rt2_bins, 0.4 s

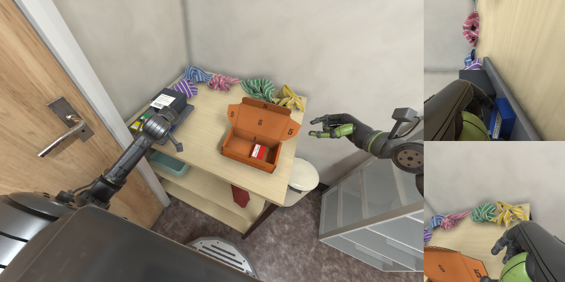R 543 -156 956, 8 84 -53, 100 -10 -1, 21, tips 15 21 124, 16 72 125, 6 43 75, -10 40 66, -22 39 60. L 497 393 823, 21 65 -73, -97 26 -5, 23, tips 15 -20 125, 15 -73 125, 6 -44 68, -10 -40 60, -21 -40 54. Base. Camera 93 26 1335, 59 22 -78, 35 -94 0

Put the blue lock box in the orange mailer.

0 128 128 128 128 128 128 198 128 128 128 128 128 128 128 128 128 128 128 128 128 128 128 121 107 153 128 128 128 233 128 128 128 128 128 128 128 128 125 128 127 127 128 128 127 128 128 128
